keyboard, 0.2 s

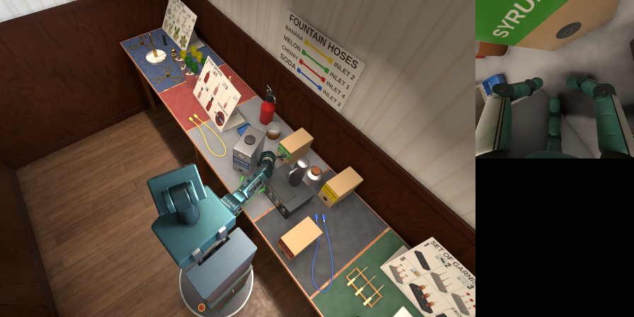R 201 1339 802, 8 86 50, -29 50 -81, 40, tips 0 -31 152, 27 15 152, -19 11 151. Base. Camera 1374, 2 86 52, 100 -2 0

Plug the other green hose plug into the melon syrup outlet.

> a1 z11 middle -4 3 0
